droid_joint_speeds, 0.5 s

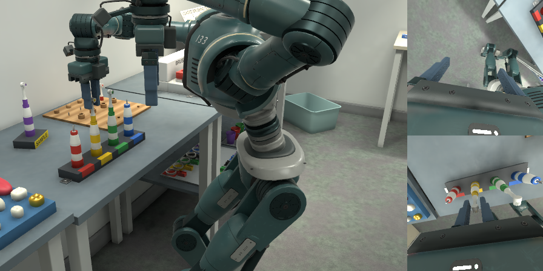R joints 94 19 -83 99 -85 98 111, 417 -21 983, 0 0 -100, -51 -86 0, 23. L joints 32 121 4 127 135 -102 34, 233 345 1138, 0 0 -100, 0 -100 0, 110. Torso joints 349. Base. Camera 199 1117 1381, -7 -91 -40, -100 8 1

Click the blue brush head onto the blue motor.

[0.19, 0.41, -0.03, 0.09, 0.18, 0.05, -0.30, 0.79, 0.00, 0.00, 0.00, 0.00, 0.00, 0.00, 0.00, 0.00, 0.000, 0.000, 0.000, 0.000]
